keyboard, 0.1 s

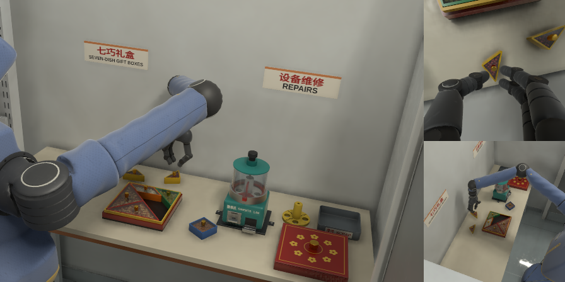R -86 909 1791, -9 99 5, -87 -11 49, 20, tips 0 -22 176, 15 20 178, -15 21 178. Base. Camera 1012, 3 41 91, 100 -8 0

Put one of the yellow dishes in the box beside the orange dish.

-
